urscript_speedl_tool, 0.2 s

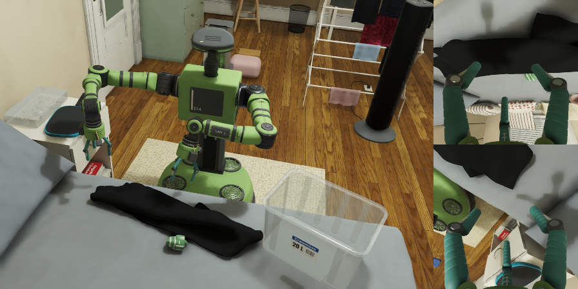R -448 1061 1359, 1 100 -5, -54 -4 -84, 91. L -87 1069 1240, -24 92 -32, 97 21 -12, 94. Camera 1222, 4 58 81, 100 -6 0

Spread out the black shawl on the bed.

speedl(in_tool([0.112, 0.003, 0.049, 0.06, -0.01, -0.73]), a=5) # right
rq_move(16) # right
speedl(in_tool([-0.030, 0.159, -0.005, -0.31, 0.10, -0.61]), a=5) # left
rq_move(20) # left
